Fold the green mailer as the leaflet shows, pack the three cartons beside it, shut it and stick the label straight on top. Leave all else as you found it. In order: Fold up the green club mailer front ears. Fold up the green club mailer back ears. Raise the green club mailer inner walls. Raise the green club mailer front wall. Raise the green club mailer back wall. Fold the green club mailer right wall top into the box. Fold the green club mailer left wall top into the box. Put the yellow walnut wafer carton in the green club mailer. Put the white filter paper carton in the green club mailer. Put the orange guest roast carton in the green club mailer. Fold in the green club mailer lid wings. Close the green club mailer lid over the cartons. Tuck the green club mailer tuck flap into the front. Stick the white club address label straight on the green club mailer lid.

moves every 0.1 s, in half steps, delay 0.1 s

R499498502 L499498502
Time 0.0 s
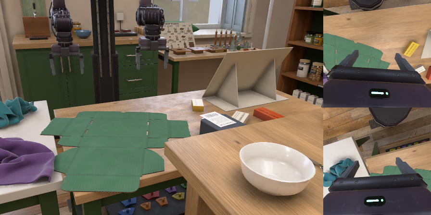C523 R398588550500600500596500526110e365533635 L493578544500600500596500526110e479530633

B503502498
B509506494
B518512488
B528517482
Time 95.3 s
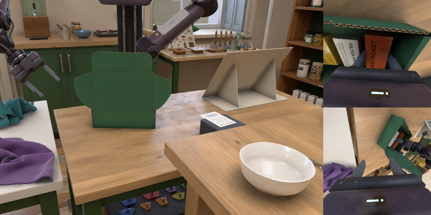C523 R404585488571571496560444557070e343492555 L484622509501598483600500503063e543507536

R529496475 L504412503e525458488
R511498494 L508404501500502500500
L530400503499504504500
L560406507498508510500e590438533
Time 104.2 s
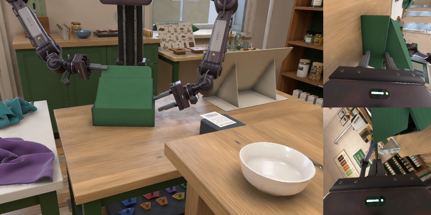C523 R446578536600505495499583555002e342506569 L499610520408540498460408500042e568508558

hold
hold
R500500500500500500500
R500504502486500499500
R501510504462500499500
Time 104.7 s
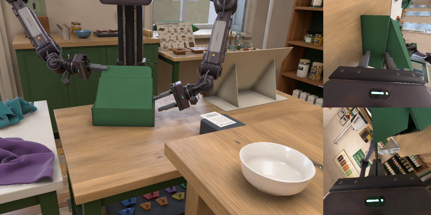C523 R446578536600505496498584555002e342506569 L498610520408539498461408500042e568509558

R501516506439500499500
R501520504421500498500
R500524502411500498500
R500526498407500497500
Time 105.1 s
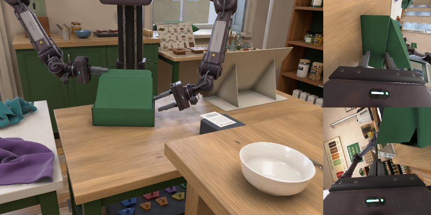C523 R446581537600501494500599516002e345509568 L498610520408539498461408500042e568509558

R501528494407500497500
R500528488405500499500 L502514502
R499526482405500499500
R500522478411500498500
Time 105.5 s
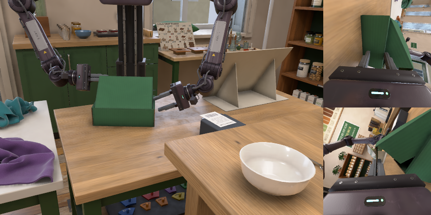C523 R446588535600495495501585448002e352516565 L499610520408539498461408500042e568509558

R499514484435500498500
R499504494469500500500
R499492506516500501500
R499480518567500502500
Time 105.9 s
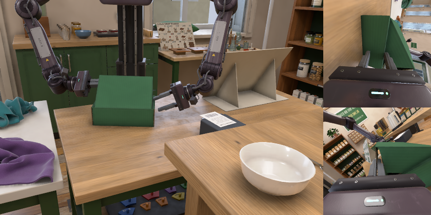C523 R446591532600493498502553415002e358521563 L498610520408539498461408500042e568509558

R498472524597500502528
R498470522603498503500e460462509
R499474514585498501500
R501482508557498502500
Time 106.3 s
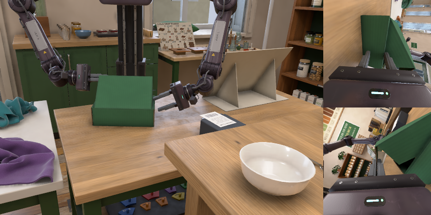C523 R446586536600496494501593463002e350514566 L498610520408539498461408500042e568509558

R491490502530498501500
R479496502
R463500503502500500540
R448500505500500500540
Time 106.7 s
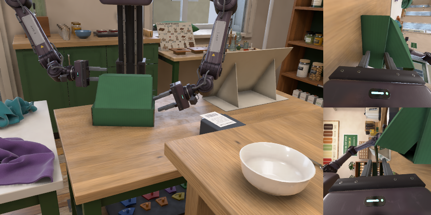C523 R444584537600499494500600490030e346511567 L498610520408539498461408500042e568509558

R445536498498496510540
R454596485497488530540
R469590480496488542537
R482522489498496542500
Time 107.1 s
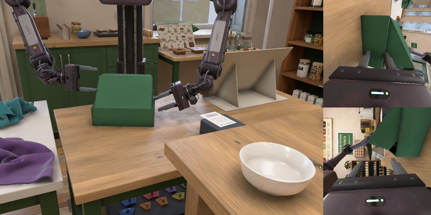C523 R432594536600510498490599489087e346510566 L498610520408539498461408500042e568509558

R495478503500502533500
R508476510499502516500
R511486506
R506494501
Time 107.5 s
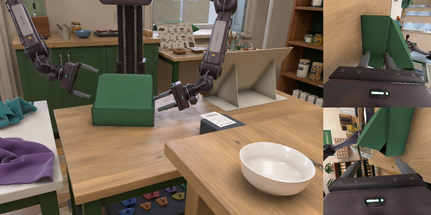C523 R431595535595532499468594488110e341499562 L498610520408539498461408500042e568509558

hold
hold
hold
hold
R523502496496490501500
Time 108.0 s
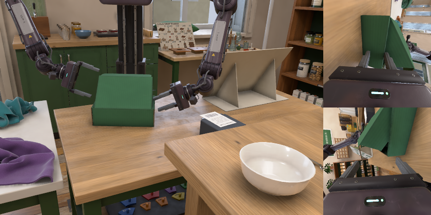C523 R432594535595532499468594488110e341499562 L498610520408539498461408500042e568509558

R542506491491480504500
R537512488491482504500
R518518489489488502500
R506516487478494500500
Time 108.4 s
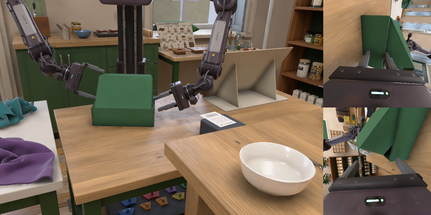C523 R438595533594534507468592480110e345501556 L498610520408539498461408500042e568509558

R501512482464498499500
R500510476455500500500e505504495
R499508471449500501500
R500504469447500500500
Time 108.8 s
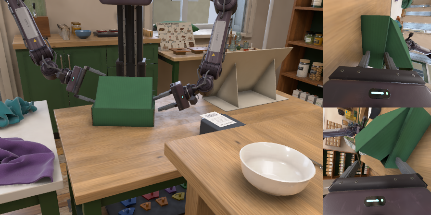C523 R439598530594535501469585456110e348503555 L498610520408539498461408500042e568509558

R500502467447502500500
R500500469447502498500
R500496469447502498500
R500492469445502498500
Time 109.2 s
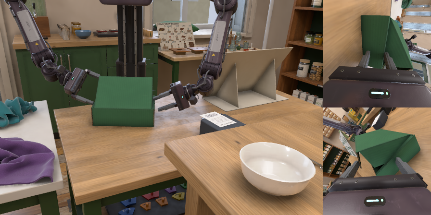C523 R439599523594532488470560426110e349505555 L498610520408539498461408500042e568509558

R500490469445500498500
R500496476451500499500
R499500484455502500500
R499506494464502499500
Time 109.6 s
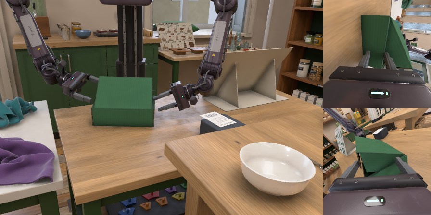C523 R439597517595523477471527408110e351510557 L498610520408539498461408500042e568509558

R500512500474502499500
R499518504484502501500
R501522508490502500500
R501520508496500499500
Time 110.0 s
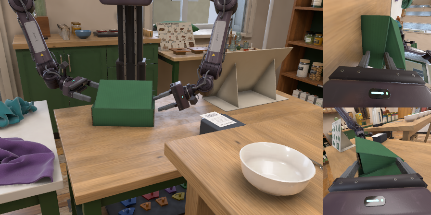C523 R439600517594517472470507405110e354515559 L498610520408539498461408500042e568509558

R501516508502500500500
R499510514
R500504524
R501502518
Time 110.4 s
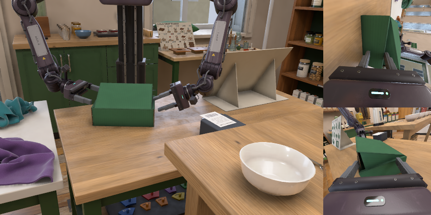C523 R439603519595517472471506405110e356518560 L498610520408539498461408500042e568509558

hold
hold
hold
R495456503
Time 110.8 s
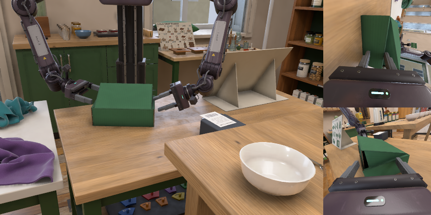C523 R439603522594517472470506405110e356518561 L498610520408539498461408500042e568509558

R495414503500500502460
R509408496500494512460
R534422490502484523460e456412484
R568452496503472541460e482424466
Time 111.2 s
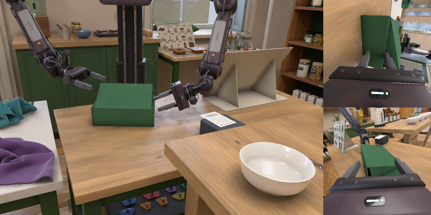C523 R440587521594523474473504404096e346504558 L498610520408539498461408500042e568509558

R588486510502464557460e515442438
R589518512502462557460e549474422
R578540508503470547460
R546550506501484529460
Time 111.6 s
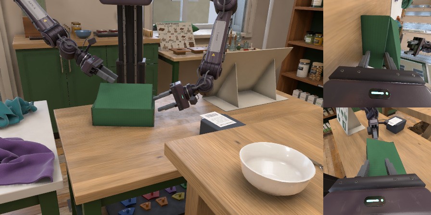C523 R458586522582558497497499400038e349493547 L498610520408539498461408500042e568509558

R513552508500494510469
R498550512 L502508502
R494550509 L503500505
R497542506 L513488508
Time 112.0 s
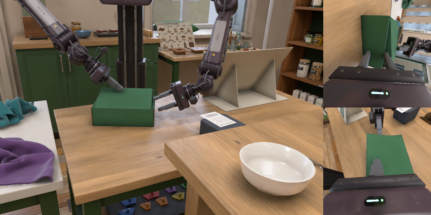C523 R462598524577564502502500400000e358497540 L498610520408540498460408500041e568509558

R497532504 L520470512501498496490
R501520506 L499430508496484501500
R499508506 L472396509491468506500e560440552
R493482503 L474388511488446510500e557448576
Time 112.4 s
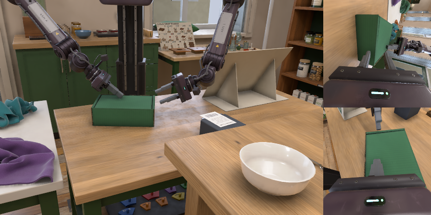C523 R462604524577564502502500400000e361502540 L499599521409540489460408498039e575501562

R485460495 L494398511487428516500
R467448468 L529438497487416516500
R450448438 L557480478487410516500
R436460415 L568510464487406516500
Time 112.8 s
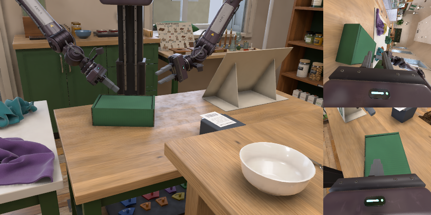C523 R457595520576564501502500400000e357496541 L502582521427529438473405487030e585494579

R431476410 L571526456487406514500
R456488443 L571534458485406514500
R484496485 L574540463485406514500e406628548
L585550469488410512500e394616568
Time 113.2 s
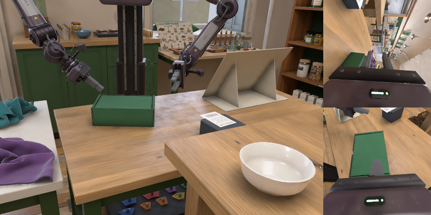C523 R446591504577564502502500400000e353490541 L517587511482516403494401485030e575515584

L600562474490420508500e386596567
L607568473495444505500e405564550
L598566475500468502500e433538530
L563542487502484500500e463520514
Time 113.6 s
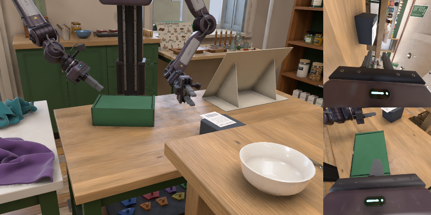C523 R446590505577564501502500400000e353490541 L539600504530510405505400492030e553534597

R502500500 L522518500
hold
hold
hold
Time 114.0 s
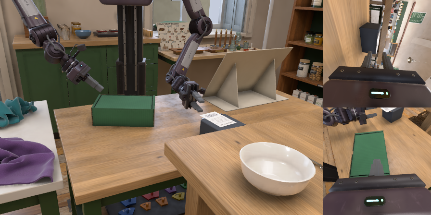C523 R446591505577564502502500400000e353490541 L544604503534510407506401491030e549537599

hold
hold
L502500502
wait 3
L511502474500500500495
